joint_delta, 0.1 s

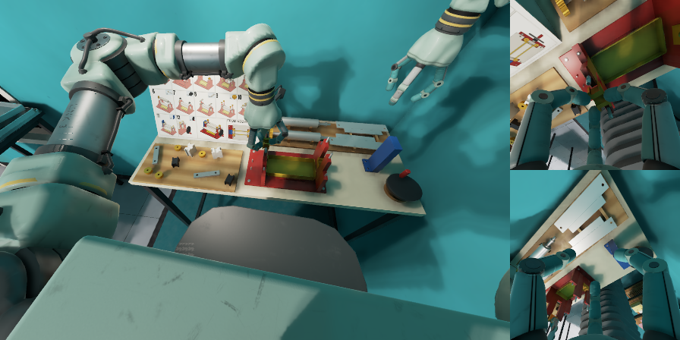R joints 117 30 -122 53 -97 110 -42, 621 -319 229, 1 1 -100, -92 -40 -1, 65, tips 0 -41 147, 35 21 147, -35 21 147. L joints 97 24 -88 107 -117 107 -37, 455 50 131, 2 -7 -100, 7 -100 7, 20, tips 0 23 133, 12 -9 131, -14 -9 132. Torso joints 308. Base. Camera 98 12 511, 56 10 -83, 18 -98 0

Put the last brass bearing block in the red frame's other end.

R500500500500500500500499t500500500i500500500m500500500 L492501496502493493505485t500492495i500504499m503506497 B500500500
